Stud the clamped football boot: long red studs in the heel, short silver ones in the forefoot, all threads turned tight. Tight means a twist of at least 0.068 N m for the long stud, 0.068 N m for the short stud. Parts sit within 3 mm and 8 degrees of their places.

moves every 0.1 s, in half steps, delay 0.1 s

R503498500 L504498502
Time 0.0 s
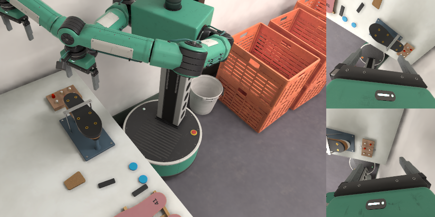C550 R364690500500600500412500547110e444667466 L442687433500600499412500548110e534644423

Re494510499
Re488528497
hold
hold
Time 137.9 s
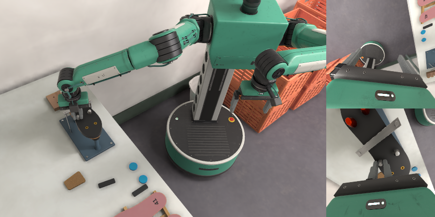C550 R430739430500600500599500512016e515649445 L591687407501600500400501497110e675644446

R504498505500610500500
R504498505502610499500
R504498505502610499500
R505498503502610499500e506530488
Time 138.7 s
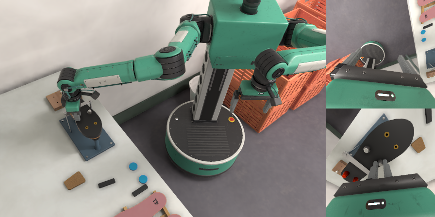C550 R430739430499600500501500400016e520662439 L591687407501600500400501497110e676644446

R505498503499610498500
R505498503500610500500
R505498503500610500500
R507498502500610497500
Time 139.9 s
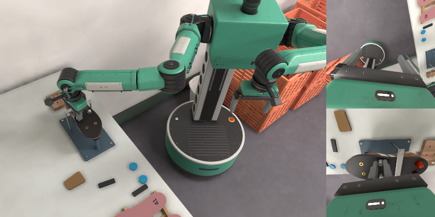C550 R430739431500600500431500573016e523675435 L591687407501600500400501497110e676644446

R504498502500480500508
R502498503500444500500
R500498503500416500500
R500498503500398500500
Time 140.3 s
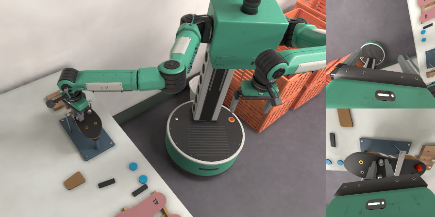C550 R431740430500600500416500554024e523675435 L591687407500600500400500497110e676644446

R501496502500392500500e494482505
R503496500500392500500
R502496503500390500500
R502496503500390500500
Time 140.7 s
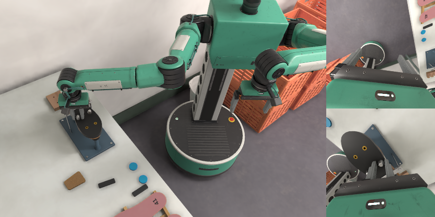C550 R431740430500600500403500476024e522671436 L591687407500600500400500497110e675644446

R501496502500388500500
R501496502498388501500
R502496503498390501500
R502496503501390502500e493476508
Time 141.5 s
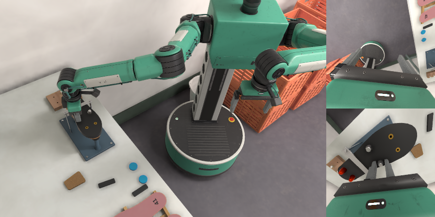C550 R430739430500600500535500406024e520661439 L591687407501600500400500497110e675644446

R503496500500390500500
R501496502500392500500
R501498502500392500500
R501498502500390500500
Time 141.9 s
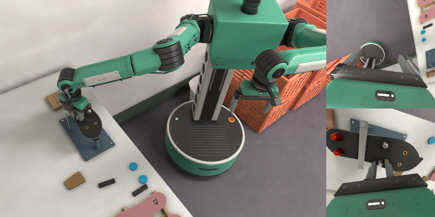C550 R430739430500600500593500463024e518655442 L591687407500600500400500497110e675644446

R501496502500390500500
R502496503498390501500
R502496503498390501500
R502496503500392500500
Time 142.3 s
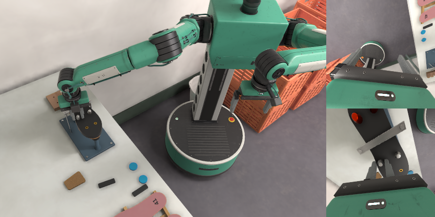C550 R430739430500600500590501544024e515649445 L591687407500600500400500497110e675644446

R501496502500396500500
R501496502500406500500
R501496502500444500500
R503496500500482500500
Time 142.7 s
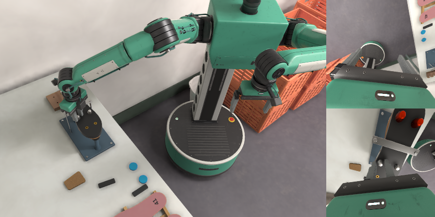C550 R430739430500600500538500592024e511642451 L591687407500600500400500497110e675644446

hold
hold
R502498503500526500486
R501498504500554500500
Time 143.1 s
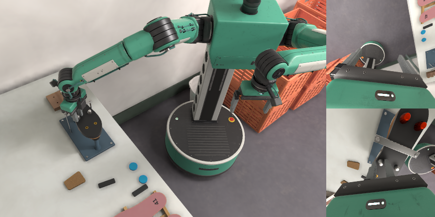C550 R430739430500600500537500593024e511642451 L591687407500600500400500497110e675644446

R501498502500580500500
R501498502500600500500
R501498502500610500500
R502498503500612500490
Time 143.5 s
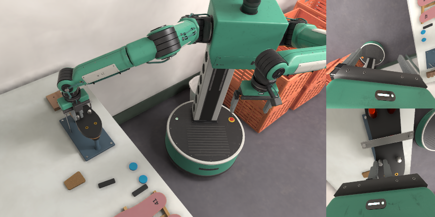C550 R430739430500600500586500551016e514647447 L591687407501600500400500497110e675644446

R502498503501612502500
R502498503501610502500
R502498503500610500500
R502498503500610500500
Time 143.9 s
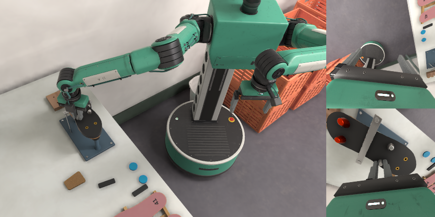C550 R430739430500600500595500470016e517654442 L591687407501600500400501497110e675644446

R504498505500610500500e507530487
R504498505500610500500
R505498503502610499500
R505498503502610499500
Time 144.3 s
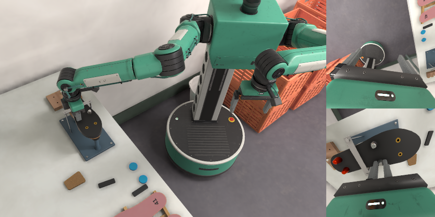C550 R430739430500600499541500409016e520660440 L591687407501600500400501497110e676644446

R505498503500610500500
R505498503500610500500
R504498502500608497500
R504498502500608497500
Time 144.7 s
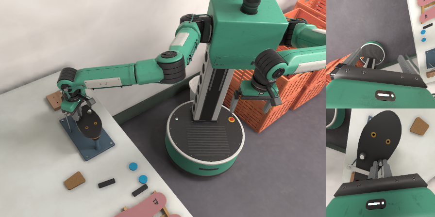C550 R430739430499600500460500408016e521666437 L591687407501600500400501497110e676644446

R504498502500610500500
R506498501500610500500e502518496
R506498501499612498500
R504498502499610498500
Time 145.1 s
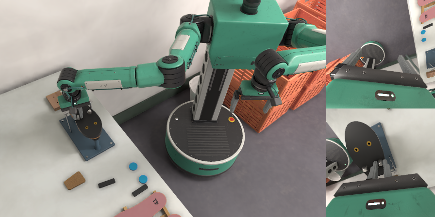C550 R430739431499600500405500468016e522670436 L591687407501600500400500497110e676644446

R504498502499610498500
R503498500500608500500
R503498500500604500500
R503498500499592498500
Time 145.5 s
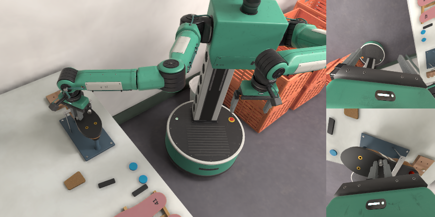C550 R430739431500600500412500548016e523674435 L591687407500600500400500497110e675644446

R503498500499560498500
R503498500500520500510
R503498500500480500508
R503498500500444500500
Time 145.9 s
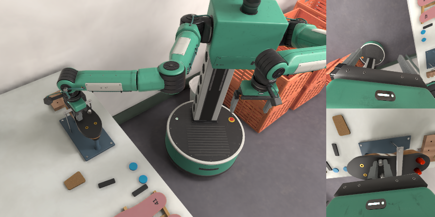C550 R431740430500600500433500574025e523676435 L591687407500600500400500497110e675644446

R501498504498416501500
R501498504500398500500e495484504
R501496504500390500500
R501496502500390500500
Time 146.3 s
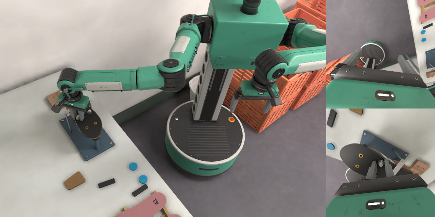C550 R431740430500600500401500517024e522673435 L591687407500600500400500497110e675644446

R502498503500390500500
R503498500500390500500
R501496502498390501500
R502496503498390501500
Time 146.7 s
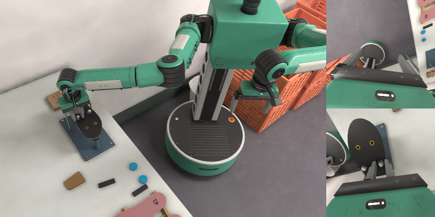C550 R430740430500600500422500438024e522670436 L591687407501600500400500497110e675644446

R502496503501392502500
R502496503501390502500e493476508
R501496502500390500500
R502496503500390500500
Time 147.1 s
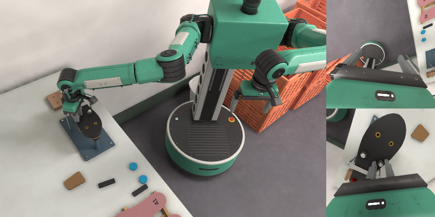C550 R431740430500600500493500400024e521665438 L591687407500600500400500497110e675644446

R501498504500390500500
R501498502500390500500
R501496502498388501500
R502496503498390501500
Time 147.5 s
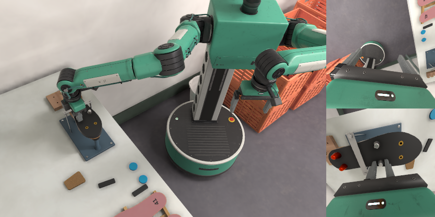C550 R430740430500600500570500428024e519659440 L591687407500600500400500497110e675644446

R502496503500390500500
R501496502500390500500
R501498502500390500500
R501498502500390500500
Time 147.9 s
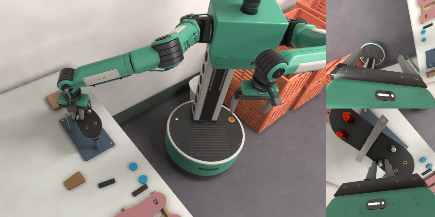C550 R430739430500600500600500504024e517653443 L591687407500600500400500497110e675644446

R504496502500390500500
R502496503500392500500
R502496503500396500500
R501496502500408500500
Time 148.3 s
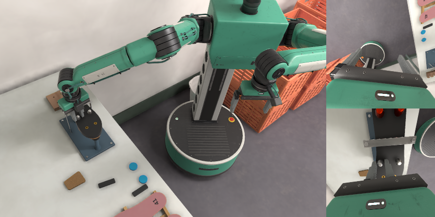C550 R430739431500600500565500576024e514647447 L591687407500600500400500497110e675644446

R501496502500444500500
R501498502500480500500
hold
hold
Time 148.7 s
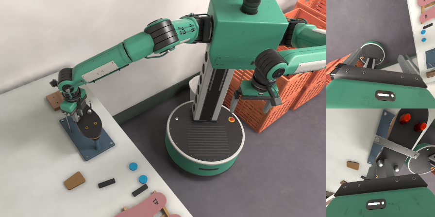C550 R430739430500600500535500594024e511643450 L591687407500600500400500497110e675644446

R502496503500526500486
R502496503500556500500
R502498503500582500500
R504498502500600500500
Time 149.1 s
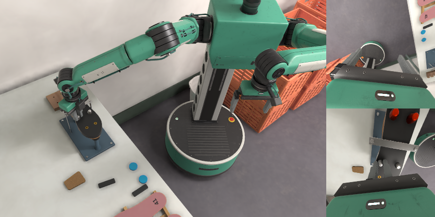C550 R430739430500600500560500580016e512645449 L591687407501600500400500497110e675644446

R502498503500608500500
R502498503500610500493
R502498503500610500500
R502498503500610500500
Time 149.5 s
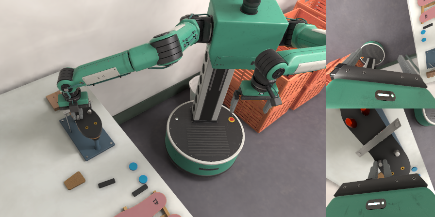C550 R430739430500600500599500511016e516651444 L591687407501600500400500497110e675644446

R502498503501610502500
R502498503500610500500
R502498503500610500500
R502498503500610500500e504528489
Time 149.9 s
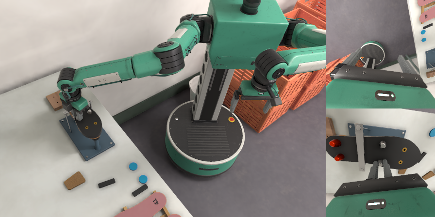C550 R430739430500600499575500434016e519658440 L591687407501600500400500497110e675644446

R502498503502610499500
R502498503502610499500
R502498503500610500500
R502500503500610500500
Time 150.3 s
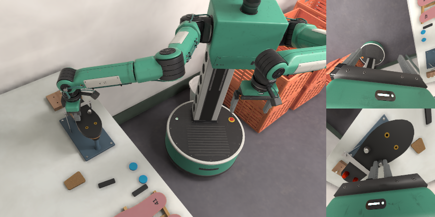C550 R430739430500600500501500400016e520663438 L591687407501600500400501497110e675644446

R502500503500610500500
R502500503500610500500
R502500503500610500500
R504500505500612500500
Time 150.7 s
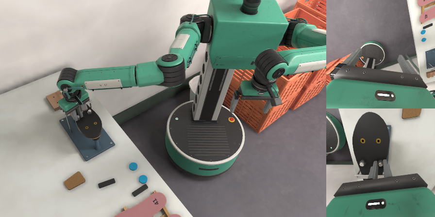C550 R430740430500600500427499432016e522669437 L591687407500600500400500497110e675644446

R504500505500612500500
R504500505500608497500
R504500505500598497500
R505500503500586500500e499508498
